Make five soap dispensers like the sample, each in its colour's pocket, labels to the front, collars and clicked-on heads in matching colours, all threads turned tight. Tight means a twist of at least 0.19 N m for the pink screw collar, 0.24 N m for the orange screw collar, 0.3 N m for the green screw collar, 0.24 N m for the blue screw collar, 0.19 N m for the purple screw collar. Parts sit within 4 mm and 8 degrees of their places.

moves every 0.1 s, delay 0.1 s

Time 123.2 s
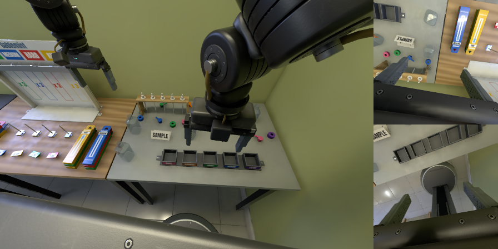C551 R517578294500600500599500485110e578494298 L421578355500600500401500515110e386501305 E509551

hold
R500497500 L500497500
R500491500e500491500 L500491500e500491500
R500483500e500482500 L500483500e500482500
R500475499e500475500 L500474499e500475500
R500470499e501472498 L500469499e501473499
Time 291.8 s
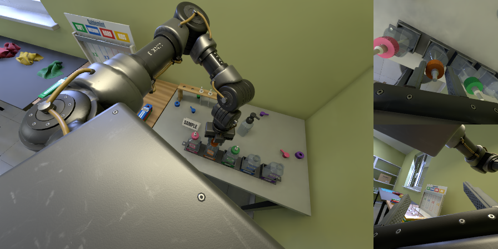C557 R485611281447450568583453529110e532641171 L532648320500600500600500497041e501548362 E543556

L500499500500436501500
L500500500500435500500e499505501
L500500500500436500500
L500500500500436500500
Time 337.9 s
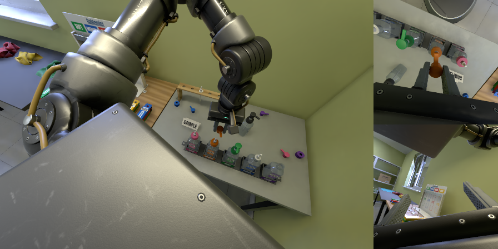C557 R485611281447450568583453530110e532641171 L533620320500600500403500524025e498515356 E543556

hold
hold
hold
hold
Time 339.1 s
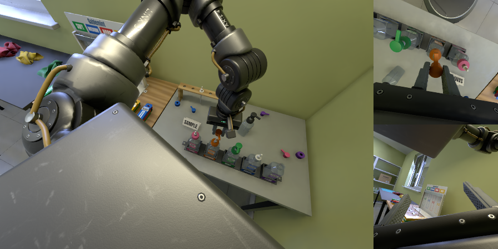C557 R485611281447450568583453530110e532641171 L532626320500600500403500524025e500520357 E543556

hold
L500508500
L501517499
L501524499
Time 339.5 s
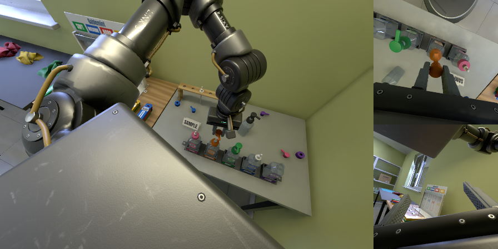C557 R485611281447450568583453530110e532641171 L532628320500600500403500524025e500521358 E543556

L501524500
L501519501
L500513500
hold
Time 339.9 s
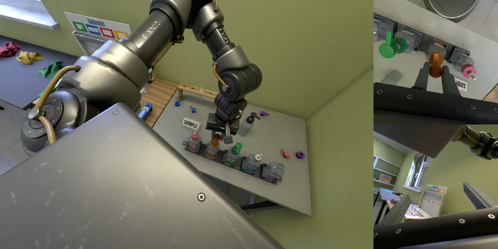C557 R485611281447450568583453530110e531641171 L533636320500600500403500524025e503528358 E543556

hold
L500502500
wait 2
L500505500500502500500
L500508500500504500500
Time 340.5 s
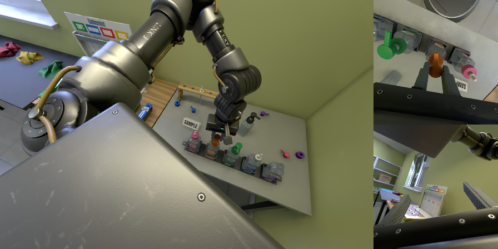C557 R485611281447450568583453530110e532641171 L533636320500600500403500524025e503529359 E543556

L500510500500506500500
L500511500500507500500
L500512500500509500500
L500512500499510500500e504507499
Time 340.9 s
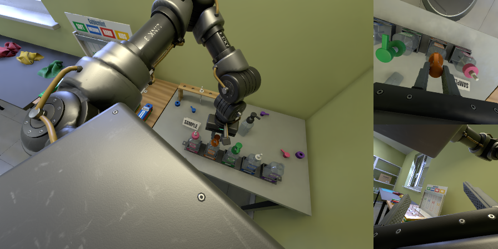C556 R485611281447450568583453529110e532641171 L533637321500600501405500531025e504530359 E543556

L500510500499511500500
L500509500499512500500
L500509499500513500500
L500509500500512500500
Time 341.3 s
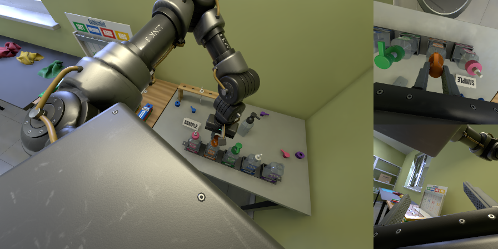C556 R485611282447450568583453529110e532641172 L533638321500600501410500543025e504531359 E543556

L500509500499511500500
L500509500499510500500
hold
hold
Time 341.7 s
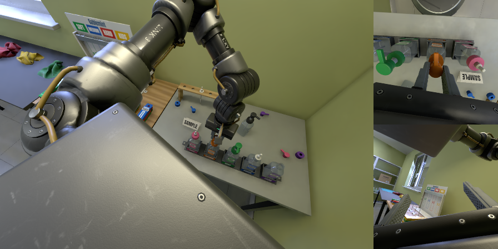C556 R485611281447450568583453529110e532641172 L533638321501600501416500555025e504530359 E543556

hold
L500505500
L500502500499501501517
L500501500
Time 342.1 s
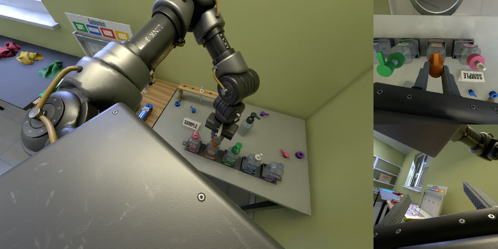C557 R485611281447450568583453529110e532641171 L533638321501600501418500557025e504530359 E543556

hold
hold
hold
hold
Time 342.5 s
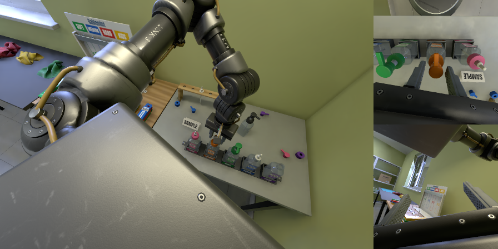C557 R485611281447450568583453530110e532641171 L533639320500600500418500558042e504530358 E543556

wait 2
L500490500
L500479500500499500500
L499466502500497500500
L497462505500494500512
